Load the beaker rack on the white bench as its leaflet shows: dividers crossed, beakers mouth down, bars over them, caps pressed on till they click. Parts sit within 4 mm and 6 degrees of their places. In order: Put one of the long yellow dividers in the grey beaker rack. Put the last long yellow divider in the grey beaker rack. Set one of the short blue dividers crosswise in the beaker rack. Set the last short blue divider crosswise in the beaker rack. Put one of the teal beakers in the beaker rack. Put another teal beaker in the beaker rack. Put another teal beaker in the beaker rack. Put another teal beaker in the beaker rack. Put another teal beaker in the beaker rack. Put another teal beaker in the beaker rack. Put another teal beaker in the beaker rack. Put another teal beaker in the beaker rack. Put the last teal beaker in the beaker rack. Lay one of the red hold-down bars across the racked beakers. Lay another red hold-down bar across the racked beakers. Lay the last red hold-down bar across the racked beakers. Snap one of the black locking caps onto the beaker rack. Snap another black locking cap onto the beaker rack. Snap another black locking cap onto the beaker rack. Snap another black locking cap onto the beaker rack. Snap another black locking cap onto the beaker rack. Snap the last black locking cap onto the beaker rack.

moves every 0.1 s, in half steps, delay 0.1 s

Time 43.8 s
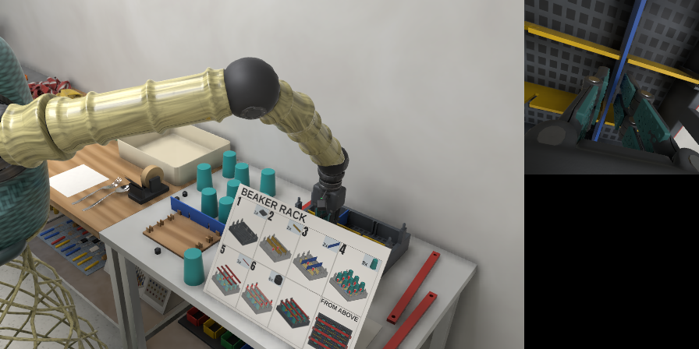C530 R554715546500600499423501563022e499579473

R500498500
hold
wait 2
R499478502
R496456502500498500500e496478483
R486434504500492500500e491464477
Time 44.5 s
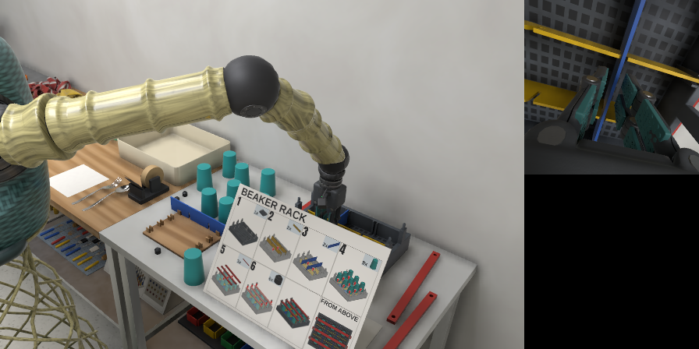C530 R554710546500600499422501563022e498576471

R469424505500486500500e485450474
R454424511500476500500e482446474
R440436515499468502500e484454476
R433450516499464502500
R433458516499462502500
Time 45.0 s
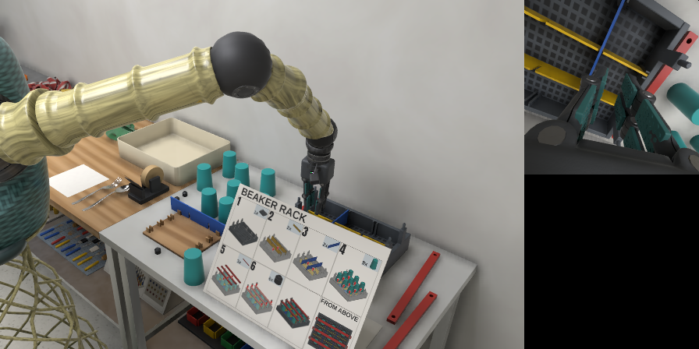C530 R542692549501600500410501543022e494563464

R432464515499462502500
R432470515500464500500
R433472516500464500500e490482487
R433474516499464502500
R434480515499464502500
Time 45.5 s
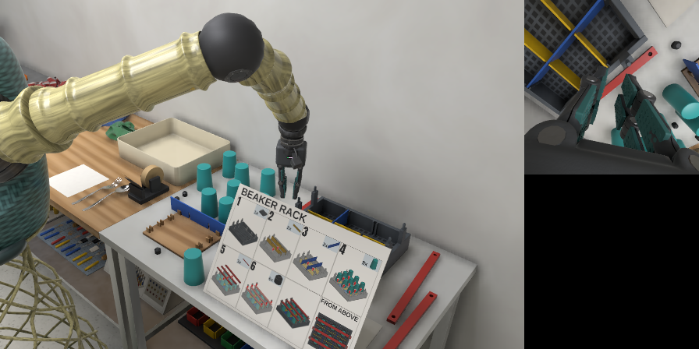C530 R523684553501600499400501509022e490556461

R433482516500462500500
R433482516502462501500
R432484515500464503500e495490496
R434486515499464502500e497492500
R436488516500464500500e496492505
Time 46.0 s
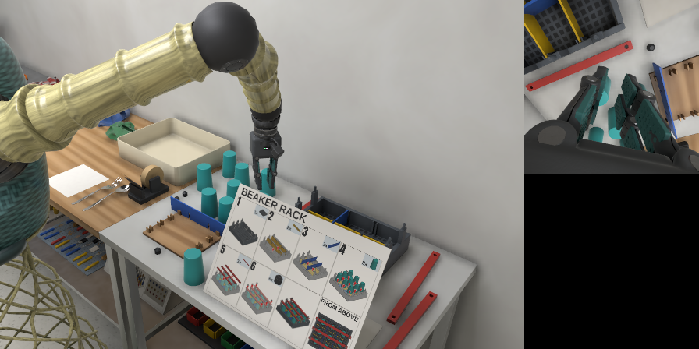C530 R505680557501600499404500474022e488552461

R433490516500464500500e496492507
R430492517499464502500
R432496515499464502500
R434500515500462500500
R436504516502464501500e501500517
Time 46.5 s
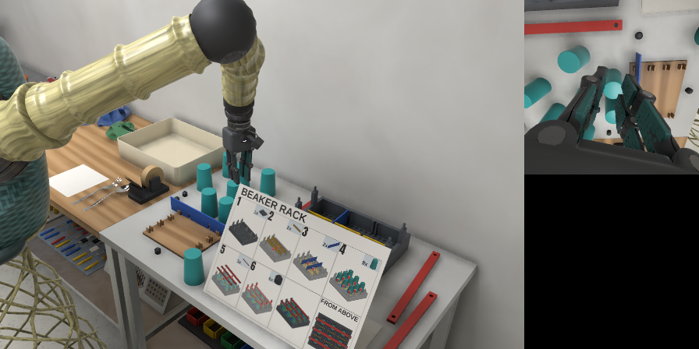C530 R487678562501600499419500442022e487549465

R439510516500466503500e503506521
R448518511500472500500e503508524
R460520510500478500500
R475520508500486500500
R489518504
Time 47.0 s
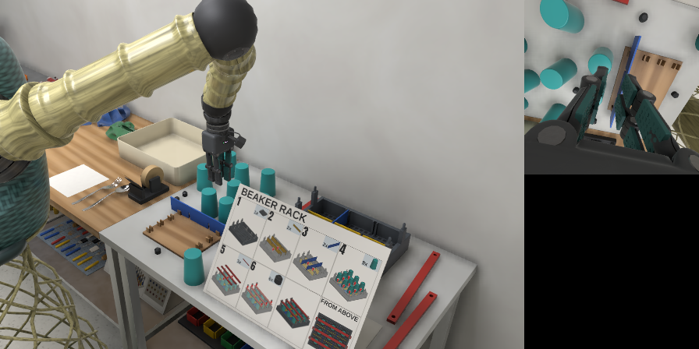C530 R475683565501600499435500424022e488550471

R496512499
hold
hold
hold
R485512503500498500500
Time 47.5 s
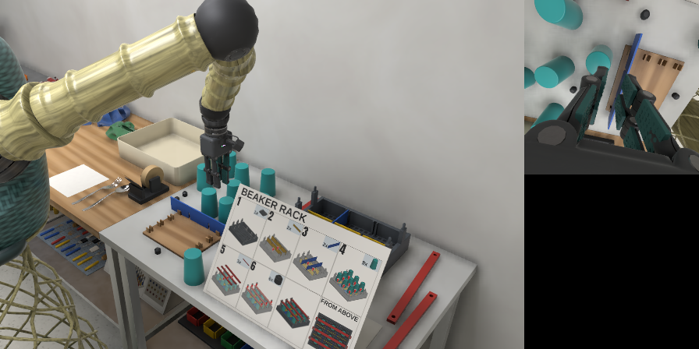C530 R474684564501600499435500424022e488551472

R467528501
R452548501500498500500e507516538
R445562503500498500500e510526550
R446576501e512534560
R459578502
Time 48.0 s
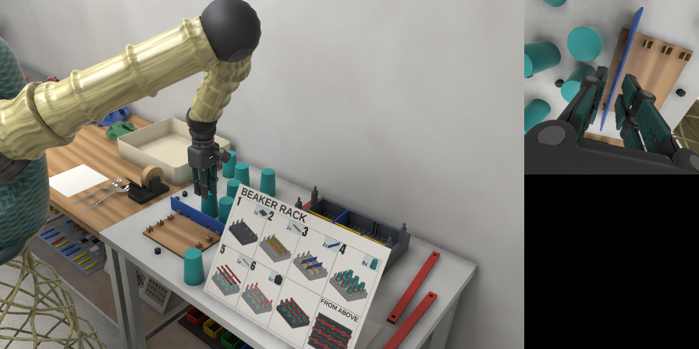C530 R462698565501600499436500423022e490556484

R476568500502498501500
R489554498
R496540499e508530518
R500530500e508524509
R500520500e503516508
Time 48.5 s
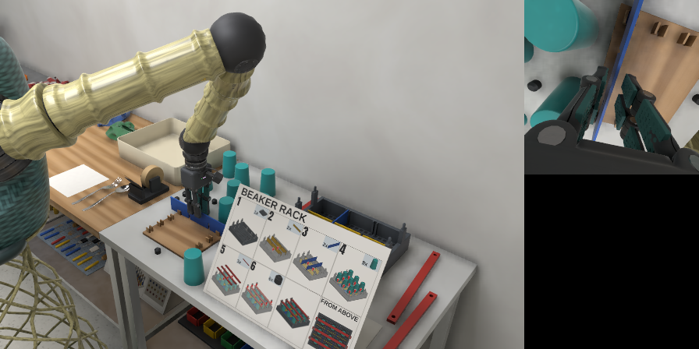C530 R459713565500600500437500422022e492564492

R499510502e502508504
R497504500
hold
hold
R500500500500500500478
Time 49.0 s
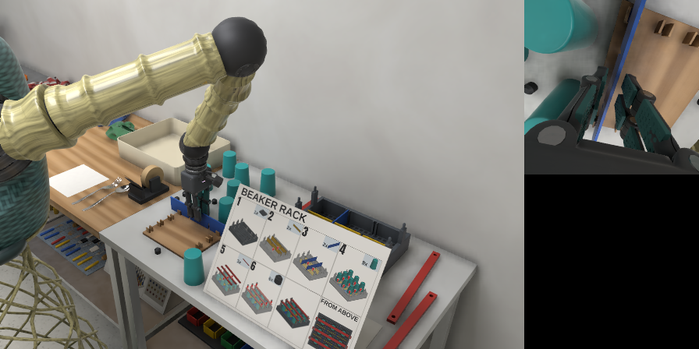C530 R459714565500600500437500422022e492565493

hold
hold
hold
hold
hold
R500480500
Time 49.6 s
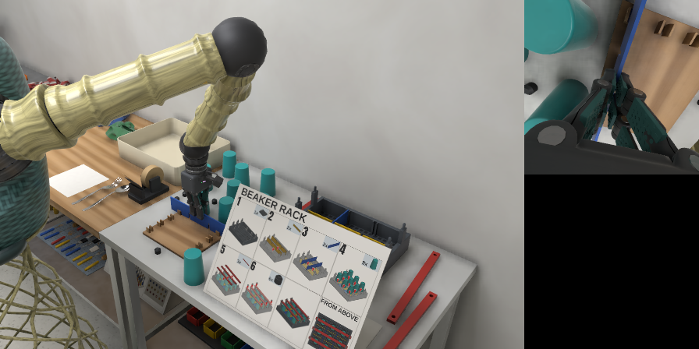C530 R459714565500600500437500422003e492565493

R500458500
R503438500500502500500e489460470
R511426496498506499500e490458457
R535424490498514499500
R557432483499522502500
